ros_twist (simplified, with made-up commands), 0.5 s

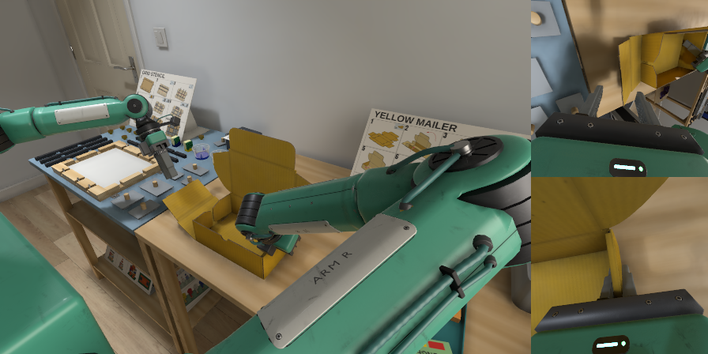R 565 -99 24, 53 0 -85, 0 -100 0, 9. L 536 288 126, -7 -52 -85, -26 -82 52, 56. Base. Camera 118 -372 562, 68 50 -53, 58 -81 -2

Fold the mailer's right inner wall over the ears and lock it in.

right_twist: {linear: {x: 0.000, y: 0.000, z: 0.000}, angular: {x: 0.00, y: 0.00, z: 0.00}}
right_gripper: {position: 0.000}
left_twist: {linear: {x: 0.001, y: -0.015, z: -0.147}, angular: {x: -0.15, y: 0.16, z: 0.44}}
left_gripper: {position: 0.057}
cmd_vel: {linear: {x: 0.000, y: 0.000}, angular: {z: 0.000}}
